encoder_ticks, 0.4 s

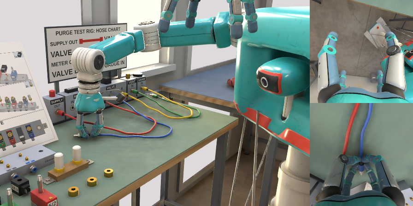R joints 69 55 -69 86 83 -82 7, 522 -287 13, 0 0 -100, 79 61 0, 12, tips 0 -10 121, 9 0 120, 0 15 123, -15 0 122. L joints 125 58 -83 99 -53 97 -22, 392 148 357, 0 0 -100, 0 -100 0, 126, tips 0 73 123, 73 0 123, 0 -73 123, -73 0 123. Torso joints 386. Base. Camera 624 591 392, -31 -90 -31, -95 31 3
2829,2671,1263,3026,2989,1115,2125,12,0,-10,121,9,0,120,0,15,123,-15,0,122,3470,2708,1103,3169,1450,3149,1798,126,0,73,123,73,0,123,0,-73,123,-73,0,123,386,0,0,2048

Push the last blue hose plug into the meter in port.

2854,2695,1285,3052,3006,1076,2240,0,0,6,109,-16,0,102,0,-16,101,15,0,101,3470,2708,1103,3169,1450,3149,1798,126,0,73,123,73,0,123,0,-73,123,-73,0,123,386,0,0,2048
